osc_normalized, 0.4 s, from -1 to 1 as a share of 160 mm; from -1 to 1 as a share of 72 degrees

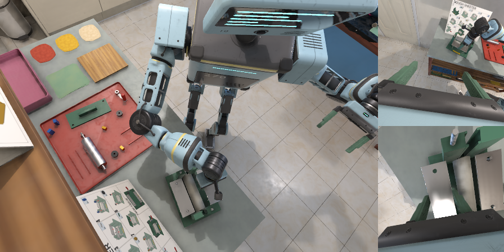R 537 -19 92, 16 10 -98, 48 -87 -1, 55. L 367 368 352, 58 -52 -62, -67 -75 1, 110. Base. Camera 664 -170 947, -41 4 -91, -10 99 9

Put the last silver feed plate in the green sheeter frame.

[0.030, -0.052, -0.058, 0.000, 0.000, 0.000, 0.18, 0.000, 0.000, 0.000, 0.000, 0.000, 0.000, -1.00, 0.000, 0.000, 0.000]
